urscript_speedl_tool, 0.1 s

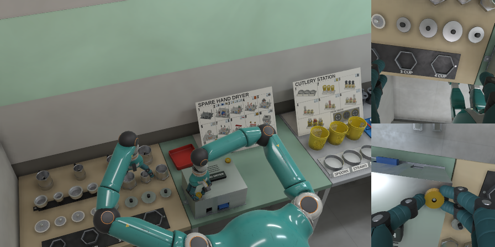R 45 1346 1019, 0 100 0, -87 1 -49, 18, tips 0 -18 145, 12 17 146, -12 17 146. L -224 1260 1027, 0 100 0, 92 0 39, 126, tips 0 75 145, 12 -74 147, -12 -74 147. Base. Camera 2346, -1 68 74, 100 1 0

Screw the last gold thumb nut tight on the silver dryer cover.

speedl(in_tool([0.005, 0.006, 0.003, -0.03, -0.01, 2.09]), a=5) # right
rq_move(248) # right
set_thumb([0.000, 0.000, 0.000]) # right
set_index([0.000, 0.000, 0.000]) # right
set_middle([0.000, 0.000, 0.000]) # right
speedl(in_tool([0.000, 0.000, 0.000, 0.00, 0.00, 0.00]), a=5) # left
rq_move(0) # left
set_thumb([0.000, 0.000, 0.000]) # left
set_index([0.000, 0.000, 0.000]) # left
set_middle([0.000, 0.000, 0.000]) # left
set_base([0.000, 0.000, 0.00])
